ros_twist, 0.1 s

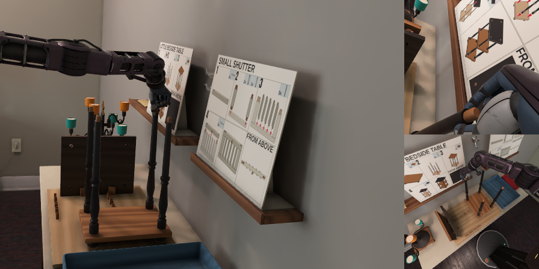R 675 7 412, 1 0 -100, 58 82 0, 10, tips 12 22 105, 13 51 106, 5 37 62, -8 34 55, -18 33 50. Base. Camera 271 -1473 707, 36 91 -23, 93 -35 9

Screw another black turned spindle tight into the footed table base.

twist: {linear: {x: 0.000, y: 0.000, z: 0.000}, angular: {x: 0.00, y: 0.00, z: 0.00}}
gripper: {position: 0.000}
thumb: {thumb_x: 0.003, thumb_y: 0.052, thumb_z: -0.009}
index: {index_x: 0.010, index_y: -0.024, index_z: -0.016}
middle: {middle_x: 0.000, middle_y: 0.000, middle_z: 0.000}
ring: {ring_x: 0.000, ring_y: 0.000, ring_z: 0.000}
little: {little_x: 0.000, little_y: 0.000, little_z: 0.000}
cmd_vel: {linear: {x: 0.000, y: 0.000}, angular: {z: 0.00}}
